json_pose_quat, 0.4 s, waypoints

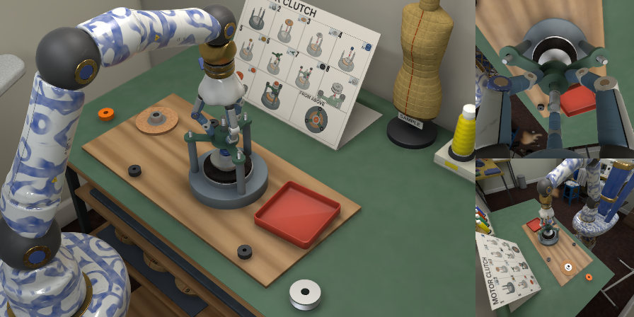R 517 -11 954, 0 1 -100, 64 -77 -1, 36, tips 0 -27 145, 22 12 145, -23 13 145. Base. Camera -227 -881 1872, 50 56 -66, 71 -70 -5
{"arm": {"position": [0.517, -0.011, 0.954], "rotation": [0.003, -0.941, -0.339, -0.001], "gripper": 0.036, "thumb": [0.000, -0.027, 0.145], "index": [0.022, 0.012, 0.145], "middle": [-0.023, 0.013, 0.145]}, "base": [0.000, 0.000, 0.000]}

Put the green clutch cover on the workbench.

{"arm": {"position": [0.517, -0.011, 0.959], "gripper": 0.021, "thumb": [0.000, -0.016, 0.141], "index": [0.009, 0.005, 0.139], "middle": [-0.009, 0.005, 0.139]}}
